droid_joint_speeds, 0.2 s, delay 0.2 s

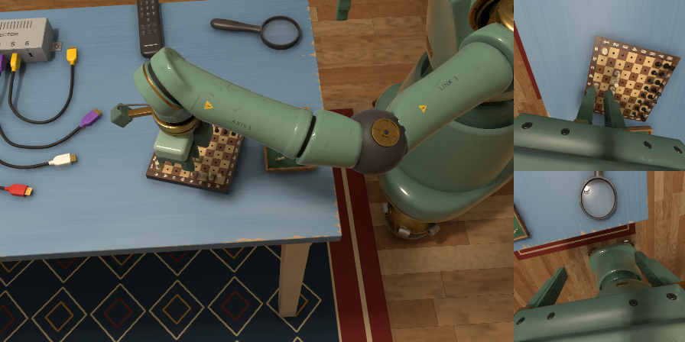R joints 141 4 -89 104 -94 104 -113, 409 54 914, 0 0 -100, 0 -100 0, 110. L joints 111 39 -71 61 129 -133 52, 687 349 841, 0 0 -100, -28 -96 0, 16. Torso joints 104. Camera 583 780 1600, -1 -47 -88, -100 6 -2

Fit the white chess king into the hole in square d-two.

[0.00, 0.00, 0.00, 0.00, 0.00, 0.00, 0.00, 0.00, 0.00, 0.00, 0.00, -0.01, 0.00, 0.00, -0.01, 0.85, 0.000]
